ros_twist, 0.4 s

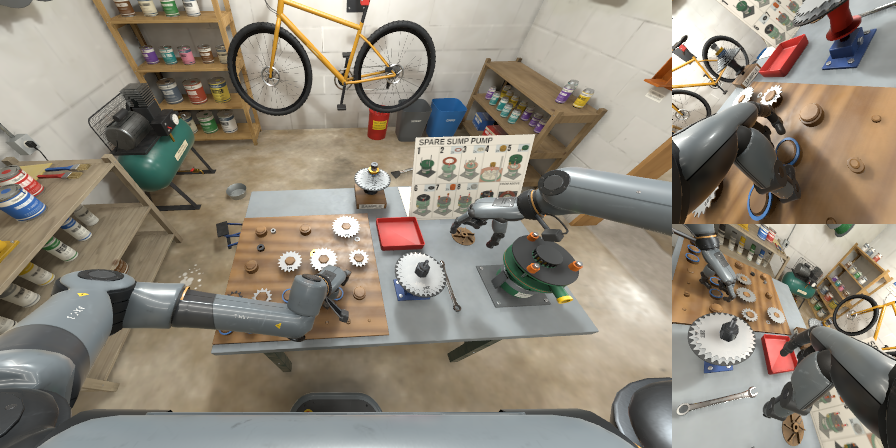R 504 -358 208, 0 -1 -100, 61 79 -1, 50, tips 16 1 124, 28 91 125, 6 44 75, -13 40 66. L 429 1 21, 1 1 -100, -89 45 0, 31, tips 17 -14 108, 27 -79 110, 6 -44 75, -13 -40 67. Base. Head 0 50. Camera 127 0 709, 64 0 -77, 0 -100 0

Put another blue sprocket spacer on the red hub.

right_twist: {linear: {x: 0.000, y: 0.000, z: 0.000}, angular: {x: 0.00, y: 0.00, z: 0.00}}
right_gripper: {position: 0.050}
right_thumb: {thumb_x: 0.000, thumb_y: 0.000, thumb_z: 0.000}
right_index: {index_x: 0.000, index_y: 0.000, index_z: 0.000}
right_middle: {middle_x: 0.000, middle_y: 0.000, middle_z: 0.000}
right_ring: {ring_x: 0.000, ring_y: 0.000, ring_z: 0.000}
left_twist: {linear: {x: 0.000, y: 0.000, z: -0.005}, angular: {x: 0.00, y: 0.00, z: 0.00}}
left_gripper: {position: 0.024}
left_thumb: {thumb_x: 0.000, thumb_y: -0.012, thumb_z: -0.004}
left_index: {index_x: 0.000, index_y: 0.013, index_z: -0.001}
left_middle: {middle_x: 0.000, middle_y: 0.000, middle_z: 0.000}
left_ring: {ring_x: 0.000, ring_y: 0.000, ring_z: 0.000}
cmd_vel: {linear: {x: 0.000, y: 0.000}, angular: {z: 0.000}}
head: {pan: 0.00, tilt: 0.00}
